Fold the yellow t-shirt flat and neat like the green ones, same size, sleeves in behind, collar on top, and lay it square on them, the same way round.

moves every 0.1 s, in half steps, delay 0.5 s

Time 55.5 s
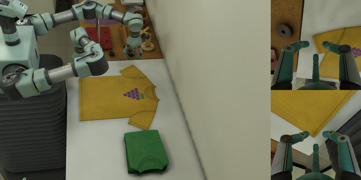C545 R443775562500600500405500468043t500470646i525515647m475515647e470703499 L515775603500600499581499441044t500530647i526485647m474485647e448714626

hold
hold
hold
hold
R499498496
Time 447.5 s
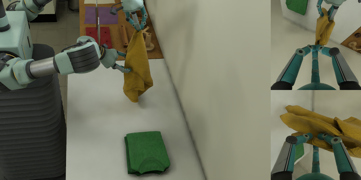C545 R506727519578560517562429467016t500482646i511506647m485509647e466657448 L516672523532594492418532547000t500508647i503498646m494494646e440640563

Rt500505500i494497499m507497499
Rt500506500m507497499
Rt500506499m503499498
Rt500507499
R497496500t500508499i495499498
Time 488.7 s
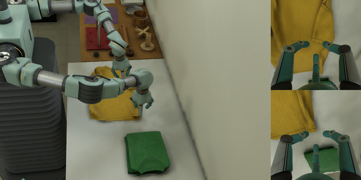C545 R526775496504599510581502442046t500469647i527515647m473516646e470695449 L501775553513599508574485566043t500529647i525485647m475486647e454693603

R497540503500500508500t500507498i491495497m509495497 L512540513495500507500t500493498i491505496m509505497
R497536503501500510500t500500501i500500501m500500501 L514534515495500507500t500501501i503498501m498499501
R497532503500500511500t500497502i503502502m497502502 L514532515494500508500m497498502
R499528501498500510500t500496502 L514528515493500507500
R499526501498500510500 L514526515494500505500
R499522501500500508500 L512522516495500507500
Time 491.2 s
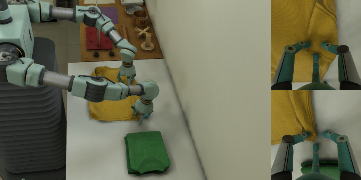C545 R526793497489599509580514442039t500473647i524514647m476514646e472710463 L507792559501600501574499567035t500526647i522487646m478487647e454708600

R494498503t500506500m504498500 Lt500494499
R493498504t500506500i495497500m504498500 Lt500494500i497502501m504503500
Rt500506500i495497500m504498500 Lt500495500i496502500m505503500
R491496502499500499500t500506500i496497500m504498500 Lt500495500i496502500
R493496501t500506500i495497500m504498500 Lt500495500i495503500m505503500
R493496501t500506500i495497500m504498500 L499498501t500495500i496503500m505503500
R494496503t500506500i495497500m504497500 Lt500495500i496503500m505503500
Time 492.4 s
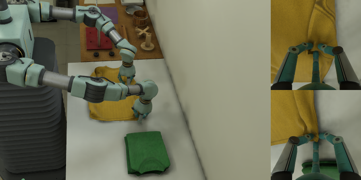C545 R525793497490599508580513442016t500487647i514508647m484510647e472709462 L507792559501600501574499567015t500514647i515491647m487492647e454708600

R493498501499500499500t500507498i497498498m506497499 Lt500498499i495503499m503502498
Rt500504498m507496499 Li494504499
Ri497497498m507496499 Lt500494497i495503497m507505496
Rm507496499 Lt500488494i488507492m515509492
Ri497497498m508496498 Lt500482491i481511486m522513486
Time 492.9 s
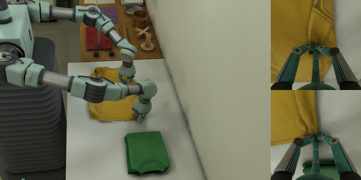C545 R525793498490599508580512442005t500493648i510506648m488507647e472709461 L507792559501600501574499567005t500509648i510494647m490494648e454708600

Rt500507497i493494496m508497496 Lt500480489i478513484m524514483
Rt500513493i485490491m515492490 Li479513484
Rt500519489i478486485m522488484
Rt500520488i476485483m523487482
hold
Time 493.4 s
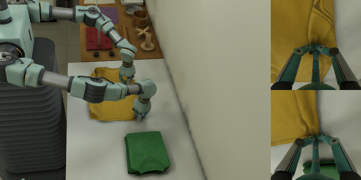C545 R524793498491599507580512442002t500494648i510507648m493503649e472708461 L507792559501600501574499567003t500508647i508495647m492495648e454708600

R497492503 L497492503500502500500
R499486501500500497500 L497482503500504500500
R500480503 L498474504500506497500
R500478500502500496500 L500468506500506497500
R501476501502500496500 L501466507500506497500
R504478502500500494500 L502466509500506497500
R508480503500500494500 L504466510500508497500
R510482502500500494500 L505470512500508497500
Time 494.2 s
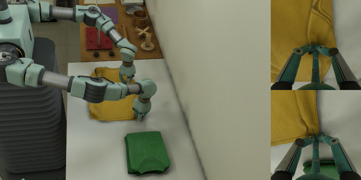C545 R525792498492599507580511442000t500495648i509507648m494503648e472707460 L508790559502600501576498565002t500508647i508495647m492494648e454707600

R511484503 L507470513500508497500
R513486502502500496500 L508474514500508497500
R514488503502500496500 L508476514500508497500
R514490503500500494500 L508482514501506499500
R511494503 L508484512501506499500
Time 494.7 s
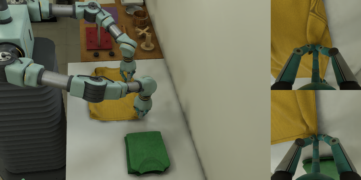C545 R527788498495600508581509442000t500495648i509507648m494503648e472705459 L509784561504600501579496561002t500508647i508495647m492494648e454702603

R510496502499500496500 L507488510500504497500
L504490507
R500496500
L497496503
hold
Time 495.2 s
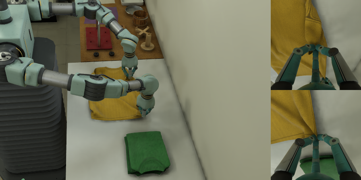C545 R531786499499600509581506442000t500495648i509507648m494503648e472705461 L511779564505600501582495557002t500508647i508494647m492494648e454699604

L496498501
hold
hold
L496498501
L494498500
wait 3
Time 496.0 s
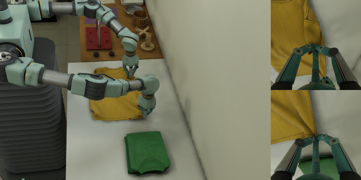C545 R532786499499600508581505442000t500495648i509507648m494503648e472705462 L512778565507600501583494556002t500508647i508494647m492494648e454699605

hold
L505496506501502499500
R496494501501500499500 L514494512503504497500
R494492500 L522494515502506496500
R494492500502500496500 L523494517502508496500
R496492498 L523494517500508494500
R494492500 L525492518502508493500
R494490500500500497500 L526492519502508493500
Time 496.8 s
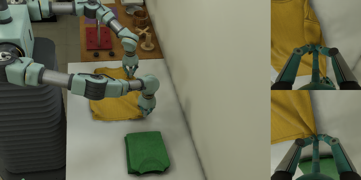C545 R532786499500600508581505442000t500495648i509507648m494503648e472705462 L513778565507600501583494555002t500508647i508494647m492494648e454699605

R492490500 L526490519502508493500
R490490498500500494500 L523490519502510493500
R490490498 L519488518502510493500
R490490498500500494500 L515486519503510492500
R487490498502500496500 L508484517503510492500
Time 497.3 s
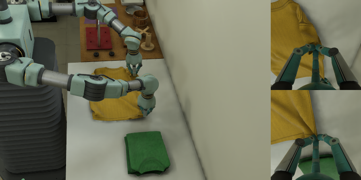C545 R532785499501600509581504442000t500495648i509507648m494503648e472704459 L519777569511599502586490550002t500508647i508494647m492494648e454699603

R485488498502502496500 L499482517502512493500
R482488498502502496500 L491480514500516497500
R479488498500504494500 L481478512500518500500
R476488495500504494500 L473478509499520501500
R475488496500504494500 L463478507499520501500
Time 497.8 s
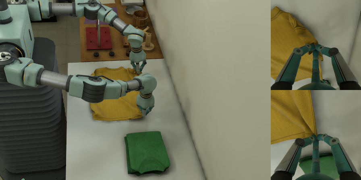C545 R531784498505599510581502442000t500495648i509507648m494503648e471702455 L525776573516599503589484543002t500508647i508494647m492494648e454698604

R473488495502504496500 L456478505499522501500
R472490496502504496500 L450480502499522501500
R471492495502506496500 L448484502499522501500
R471494495502506496500 L446490501499520501500
R471498495502506496500 L448496499499518501500
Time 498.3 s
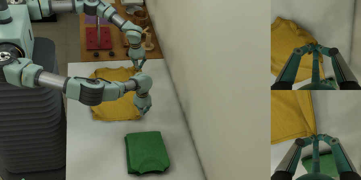C545 R527782497509599510580499440000t500495648i509507648m494503648e470699448 L522772575518598501593483531002t500508647i507494647m492494648e452695611

R472500496500504494500 L449502498499516501500
R473502497500504494500 L451506497500516500500
R475504496502504496500 L455512498500516500500
R476506498502506496500 L456516497500516500500
R476510498502506496500 L459522497500514500500e492510515
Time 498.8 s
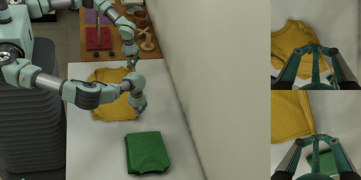C545 R521780496513599511577497437000t500495648i509507648m494503648e467698441 L511769575517598497597484515002t500508647i507494647m492495648e448691621

R477510499502506496500 L461524496500514500500e494506511
R480510496502504496500 L465524497500514500500e494512511
R482512498502504496500 L468526497500514500500e495518510
R483512499502504496500 L469526496500512500500e498520504
R484510501502504496500 L473524495500510500500
